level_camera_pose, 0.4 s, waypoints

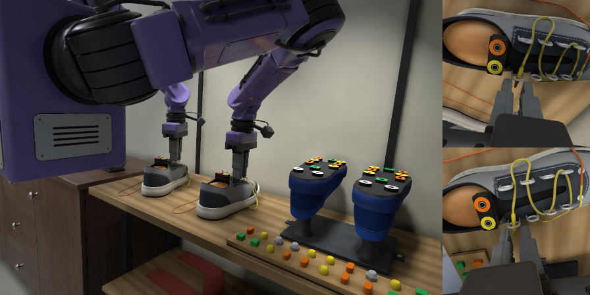R 64 207 761, 0 100 0, 59 0 81, 13. L -150 207 933, 0 100 0, 28 0 96, 13. Base. Camera 1124, 1 17 98, 100 -5 0
R516552440500600500559500581013 L463552483500600500528500596013 B500500500

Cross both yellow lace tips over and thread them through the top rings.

R516553440500600500559500581000 L462553483500600500528500596000
